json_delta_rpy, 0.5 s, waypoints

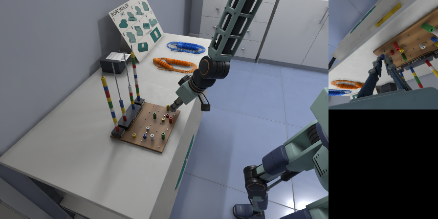R 510 -218 831, 40 -29 -87, 60 80 1, 12. Camera 482 362 1379, 9 -71 -70, -99 -11 -1

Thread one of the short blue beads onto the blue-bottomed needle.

{"arm": {"position": {"x": 27.5, "y": 2.6, "z": 99.8}, "rotation": {"roll": -0.2, "pitch": 0.5, "yaw": 5.1}, "grip": 0.07}}
